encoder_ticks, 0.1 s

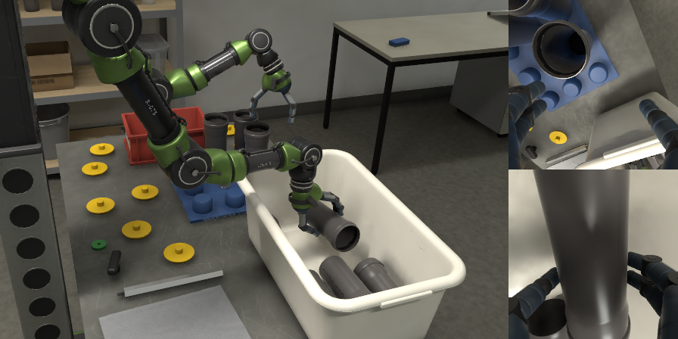R joints -10 19 67 -7 -90 5, 651 -154 114, 61 -5 -79, 79 15 59, 68, tips 0 -43 145, 12 42 147, -12 42 147. L joints 2 21 94 25 -87 146, 620 195 284, -8 -2 -100, 79 -61 -5, 105, tips 0 62 145, 12 -61 147, -12 -61 147. Torso joints 715. Base. Camera -37 -1298 1038, 32 80 -50, 93 -35 4
1931,2263,2813,1967,1025,2109,68,0,-43,145,12,42,147,-12,42,147,2076,2291,3112,2335,1064,3715,105,0,62,145,12,-61,147,-12,-61,147,715,0,0,2048

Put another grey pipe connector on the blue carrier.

1908,2201,2923,1890,1052,2029,53,0,-14,139,12,18,143,-12,17,143,2015,2369,3055,2365,1009,3738,105,0,61,145,12,-61,147,-12,-61,147,716,0,0,2048
